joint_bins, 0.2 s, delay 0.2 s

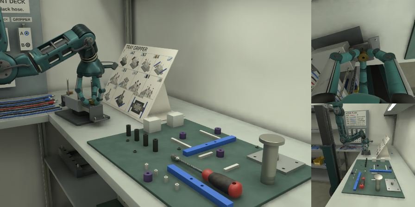R joints 17 -3 118 32 -89 133, 397 -35 88, 1 0 -100, -80 -60 -1, 23, tips 0 -19 153, 17 10 153, -18 10 153. Torso joints 805. Base. Camera -260 -924 361, 72 64 -26, 66 -75 0

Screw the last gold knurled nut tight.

127 127 130 125 130 133 12 128 147 116 106 115 108 149 116 108 128 128 128 128
